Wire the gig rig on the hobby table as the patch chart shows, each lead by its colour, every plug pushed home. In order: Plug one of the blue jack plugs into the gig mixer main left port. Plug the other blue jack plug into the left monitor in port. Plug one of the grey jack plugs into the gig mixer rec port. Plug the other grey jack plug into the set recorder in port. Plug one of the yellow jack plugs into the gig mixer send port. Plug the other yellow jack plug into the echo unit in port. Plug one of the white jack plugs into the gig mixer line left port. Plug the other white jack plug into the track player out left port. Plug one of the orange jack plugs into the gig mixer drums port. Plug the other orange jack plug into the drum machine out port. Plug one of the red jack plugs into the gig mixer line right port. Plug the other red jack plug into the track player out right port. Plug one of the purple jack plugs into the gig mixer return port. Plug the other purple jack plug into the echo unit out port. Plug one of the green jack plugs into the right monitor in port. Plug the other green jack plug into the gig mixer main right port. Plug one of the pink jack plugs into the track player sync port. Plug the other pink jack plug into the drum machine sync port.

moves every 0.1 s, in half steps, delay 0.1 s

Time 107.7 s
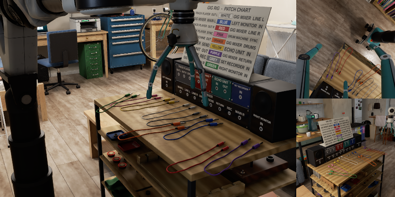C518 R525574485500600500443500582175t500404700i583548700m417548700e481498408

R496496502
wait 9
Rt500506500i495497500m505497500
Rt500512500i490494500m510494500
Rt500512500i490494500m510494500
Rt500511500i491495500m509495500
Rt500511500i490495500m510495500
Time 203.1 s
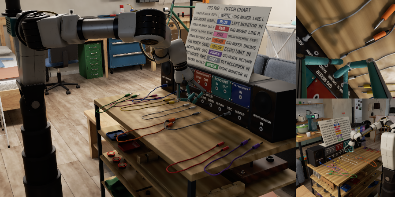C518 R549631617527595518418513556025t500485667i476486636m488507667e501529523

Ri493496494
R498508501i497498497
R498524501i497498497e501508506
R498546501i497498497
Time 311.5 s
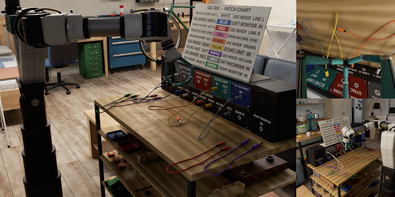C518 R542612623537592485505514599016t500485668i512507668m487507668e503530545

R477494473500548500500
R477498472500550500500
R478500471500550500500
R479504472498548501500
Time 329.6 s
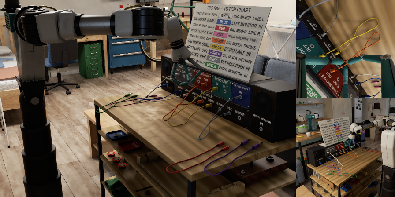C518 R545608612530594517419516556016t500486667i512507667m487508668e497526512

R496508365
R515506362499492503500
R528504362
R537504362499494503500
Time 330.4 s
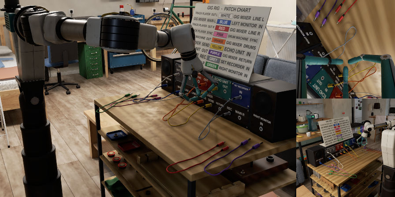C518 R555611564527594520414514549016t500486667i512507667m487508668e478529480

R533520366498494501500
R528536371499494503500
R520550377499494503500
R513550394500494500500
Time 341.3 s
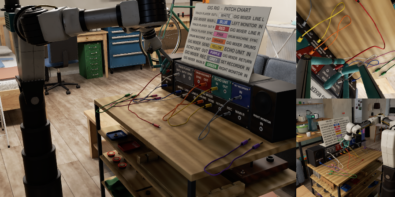C518 R520603639529594517423512563028t500490675i462479622m494505672e502520536

R512508501
hold
R498498501
hold
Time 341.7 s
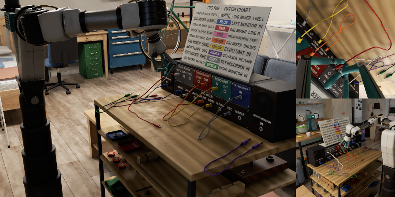C518 R522605639530594517424512564028t500490675i462479622m494505672e502521536

R516512505
R549538513500502500500
R574566521
R582586528500504500500
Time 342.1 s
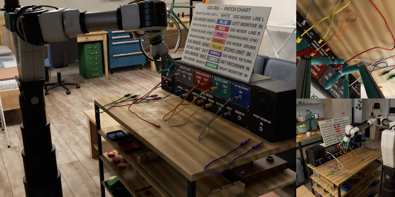C518 R528610640530594517424512564028t500490675i462479622m494505672e503524538

R569600530e504552547
R554610531501504497500
R541606531501504497500
R533594530
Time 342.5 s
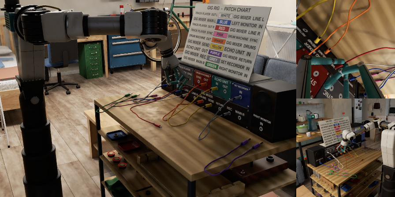C518 R538627645530594516425512566028t500490675i462479622m494505672e503533546

R529570526
R523544518
R514522511
R507508505
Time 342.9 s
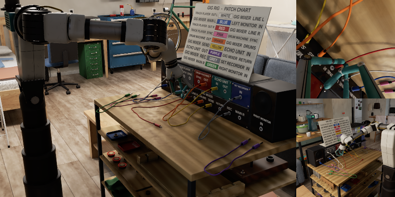C518 R543636649530594516426512566028t500491675i462479622m494505672e502539552

hold
hold
hold
hold
hold
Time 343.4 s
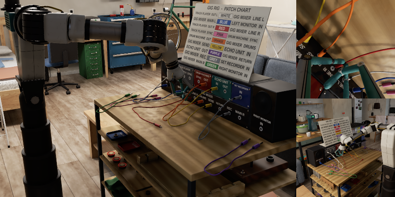C518 R543637649530594516426512566028t500491675i462479622m494505672e502539552

hold
hold
R501498502498496501500
R504498503495492503500
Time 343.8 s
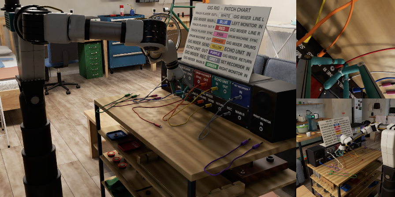C518 R544637649530594516425513565028t500491675i462479622m494505672e502539552

R509500504493488504500
R510500506491486505500
R510500506
R509498504
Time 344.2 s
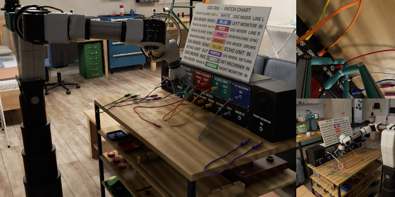C518 R545638650527595514421513560028t500491675i462479622m494505672e502539555

R506498504
R506496504
R505498504
R505496504
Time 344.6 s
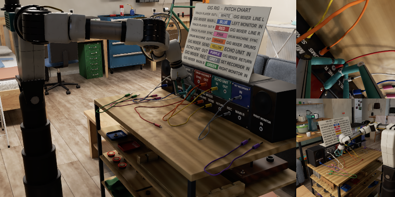C518 R547638650527595514421513560027t500491675i462479622m495505672e502539556

hold
hold
R501498502
hold
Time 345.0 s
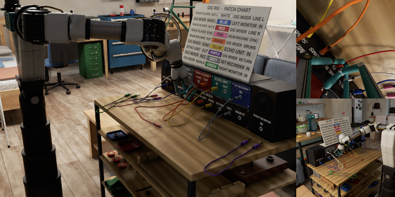C518 R547638650527595514421513560027t500491674i462479622m495506672e502539556

hold
R501498502504500491500
R500498500509500482500
R499498498513500473500
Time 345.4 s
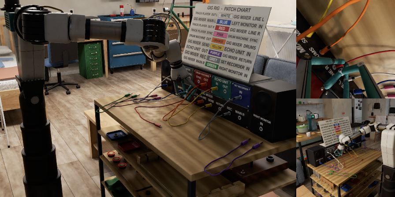C518 R547638650530594516421515560027t500491674i462479622m495506672e502539555

R500498500517498467500e501518454
R500498500519498463500
R498498501521498462500
R498498501523498461500
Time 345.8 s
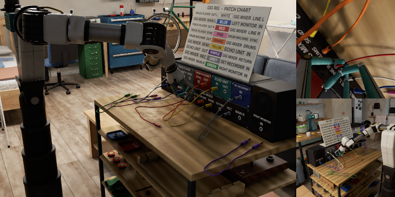C518 R549637650547585524425524561027t500491674i462479622m495506672e502543548

R498498501522500460500
R498498501524500459500
R499498503524500459500
R499498503524500459500e484560477
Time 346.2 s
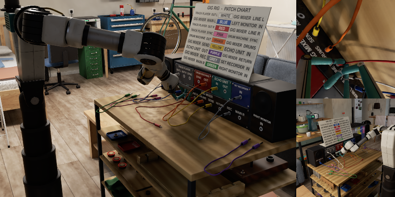C518 R550636651566567535432533565027t500491674i462479622m496506671e500552542

R500498504522500460500
R500498504519498463500
R500500504518498469500
R499498503511498478500t500501500
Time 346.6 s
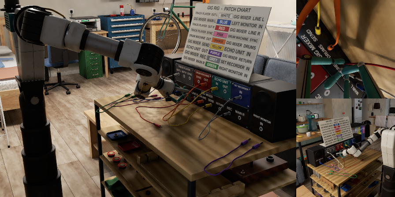C518 R550636652576551541438538568028t500491674i462479622m496506671e498561540

R499498503507500487500
hold
hold
hold
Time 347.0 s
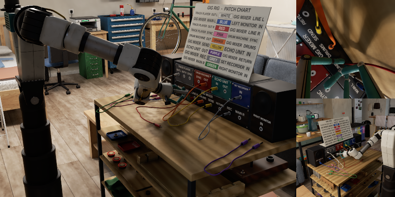C518 R550635652578546542440540569028t500490674i462479622m496506671e497563540

R501496502
R501494502
R501492502
R498490501t500501500
hold
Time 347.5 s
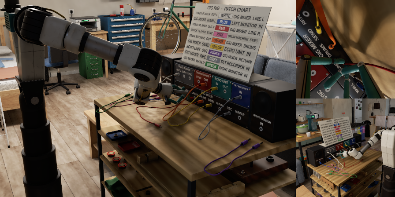C518 R550635652578545542440539569028t500490675i462479622m496506672e497563540

hold
hold
hold
Rt500503502m503495502
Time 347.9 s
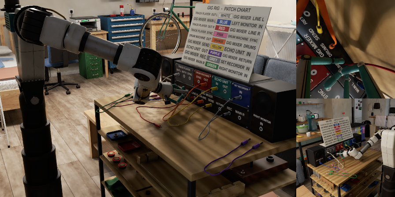C518 R550635652578545542440539569028t500490675i462479622m496506672e497563540

hold
R501498502t500504502
Rm501494499
hold
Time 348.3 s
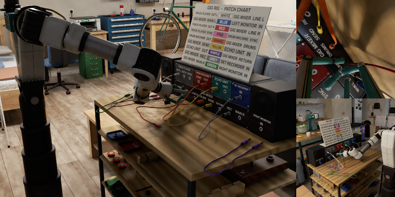C518 R550635652578545542440539569027t500491678i462479622m497507675e497563540

Rt500503499
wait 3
R502498504
R505498504
R507500505
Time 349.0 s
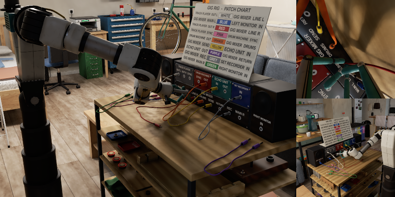C518 R550635652578545542440539569027t500491678i462479622m497507675e497563540

R511500508
R513498509
R516496510
R517496511
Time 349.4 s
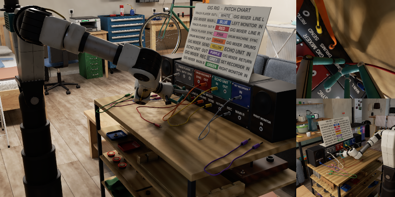C518 R551635652578545542440539569027t500492677i462479622m498508675e497563540

R520496512
R520496512t500501501
R515498512
R514496511
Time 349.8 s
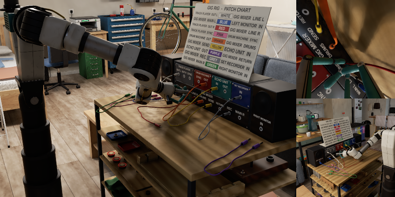C518 R553635653578545542440539569027t500493676i462479622m498508674e497563541

hold
R511496508
R505496506
R502496504496500506500
R499496503492500515500
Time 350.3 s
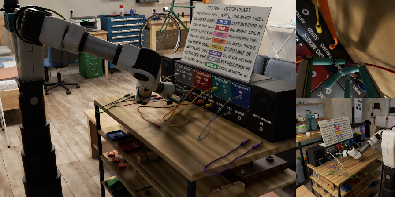C518 R552635653578545542440539569027t500493676i462479622m498508674e497563541

R499494503486500525500e514456502
R499494503481500534500
R499496503479500538500
R500496504479498542500
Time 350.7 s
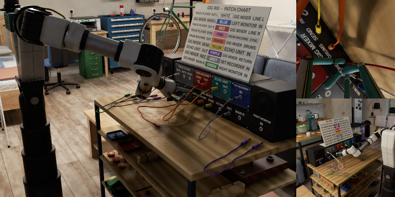C518 R552635652572559538435536567027t500492677i462479622m497508675e499556542

R500496504477498543500
R500496504477500543500
R499496503478500540500e512432541
R499496503481500537500
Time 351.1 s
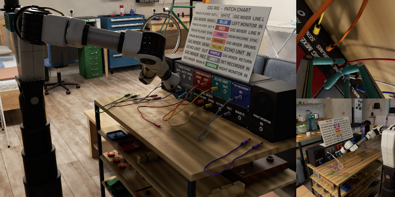C518 R551637652554579529427527562027t500492677i462479622m497507675e502546547

R497496504487500527500
hold
hold
hold
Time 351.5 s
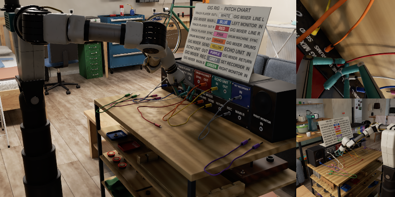C518 R550637652545586524424522561027t500491678i462479622m496506676e502541550

hold
hold
Rt500505490i536521543m501495490
R498498501498498501500t500498489i541523543m496497488
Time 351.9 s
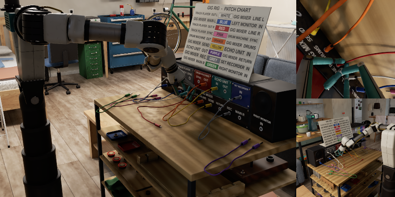C518 R550637652544586524424522561027t500491677i463479624m496506676e502540550

Rt500493488i543524533m491500488
R495492498499500503500t500493492i528515511m490499492
R492492497497500504500t500497499i517510506m496501500
R489490497496500506500t500500503m499502504
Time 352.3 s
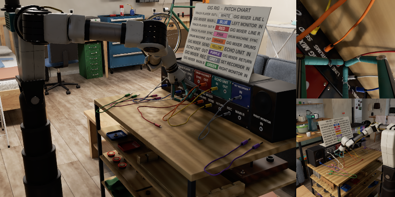C518 R550636652543587524423522561015t500484664i510506667m486505662e502540550

R480484492495500507500m502501504
R471474488496500509500m501500502
R460462478496502509500i499500500
R451452471496506509500i497499500
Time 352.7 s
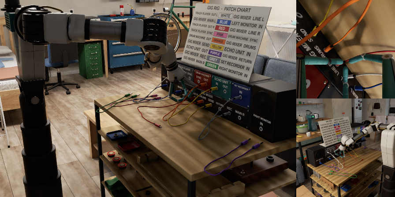C518 R547634650540589521423520560019t500485667i515509668m487507667e503537549

R446446465496514509500
R448442459496524506500
R450440456498534505500
R453440452500540504500e500466473
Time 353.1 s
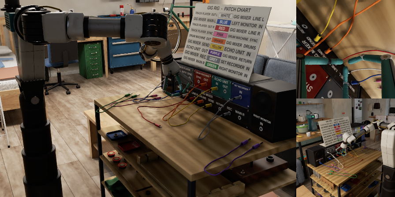C518 R538625643538591516429517568017t500485667i513508668m487507667e503532544

R455440451500544504500
R457442450500546504500
R458446448499546503500
R457452446499546503500
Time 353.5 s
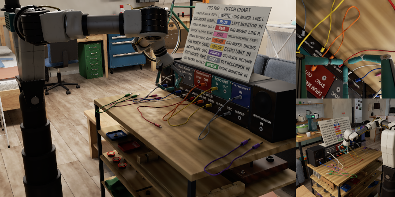C518 R532617635538592508445515582017t500485667i513508668m487507667e503527540

R457462441499548503500
R456476435500548504500
R454488432500548504500
R454494427499548503500e496496466
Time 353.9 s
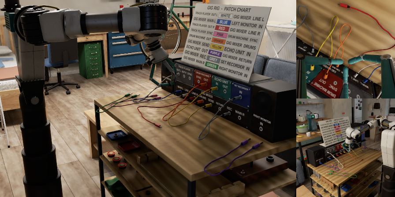C518 R525611624538593499468514594017t500485667i513508668m487507667e502525535

R454496427499548503500e496498466
R454500427499546503500e494500462
R456508431501546502500e495506464
R458518436501546502500
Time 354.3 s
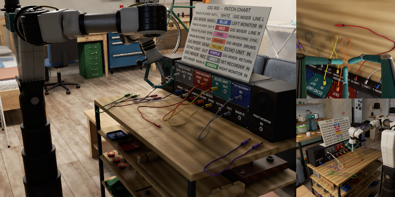C518 R518611612535593490494513599017t500485667i513508668m487507667e502525530

R461534441500548504500
R465548448500548504500
R467558452500548504500
R467562454499546503500
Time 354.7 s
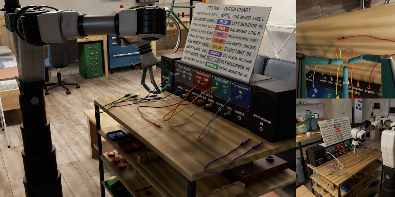C518 R512617602529594482520513597017t500485667i513508668m487507667e501529526

R467562454501546502500
R469558457501544502500
R475548464501536502500
R480534474501526502500
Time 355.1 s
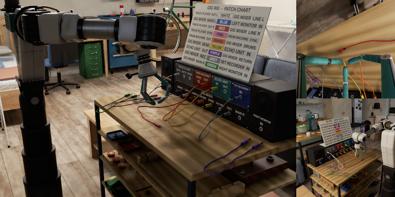C518 R507629593522594475546513588017t500485667i513508668m487507667e501535524

R488518486
R492508493
R496502497500502500500
hold
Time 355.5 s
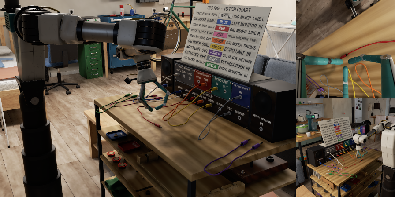C518 R505631591520595474551513585017t500485667i513508668m487507667e500537522

hold
hold
Ri494496503
Ri488493492
Ri488493492
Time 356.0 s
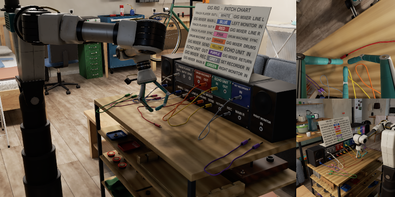C518 R505631591519595474551513585010t500485667i504502665m487507667e500537522

Ri488493491
Ri489494490
Ri489494490
Ri490494489
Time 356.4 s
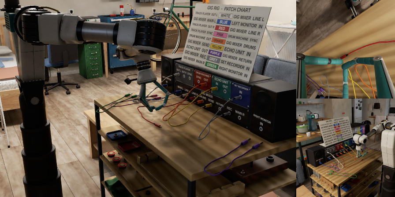C518 R505631591519595474551513585013t500485667i491495654m487507667e500537522

Ri491495489
Ri491495489
Ri492495490
Ri493496493
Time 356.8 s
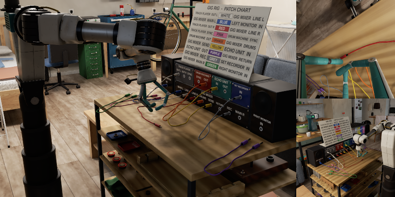C518 R505631591519595474551513585023t500485667i479488639m487507667e500537522

Ri493496493
Ri493496494
Ri493496494
R496508502i497498497e500498500
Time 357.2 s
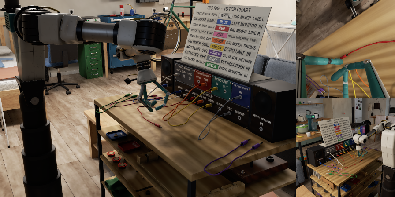C518 R505631591519595474551513585030t500485667i470483631m487507667e500537522

R498524501i497498497
R498544501i497498497
R500560500
R501564497i497498497
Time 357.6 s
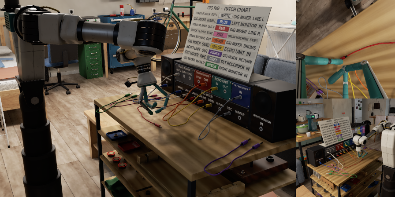C518 R506639591519595474551513585032t500485667i467481628m487507667e500539524

R501556497i497498497
R502540495i497498497
R500524496i497499497
R500512496i497499497
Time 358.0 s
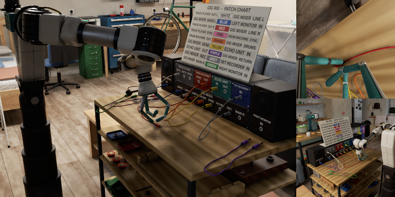C518 R506646590519595474551513585035t500485667i463479624m487507667e500543524

hold
hold
R498498501
R498498501
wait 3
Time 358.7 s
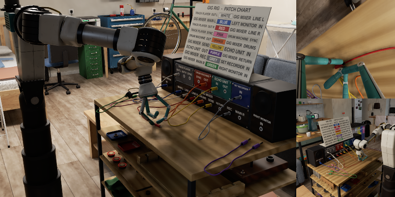C518 R506646590519595474551513585036t500485667i462478622m487507667e500544524

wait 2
Rt500502502m503499502
hold
Rt500502502m503499502
Rt500502502m503498502
Rt500502502
Rt500502502m503498501
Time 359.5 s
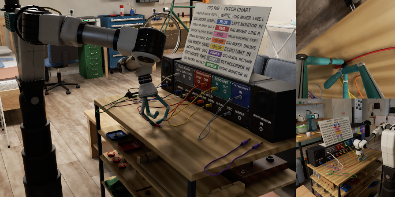C518 R506646590519595474551513585031t500488670i462478622m491505670e500544524

Rt500502502m504498500
Rt500502502m504498500
Rt500502502m504497499
Rm504497499
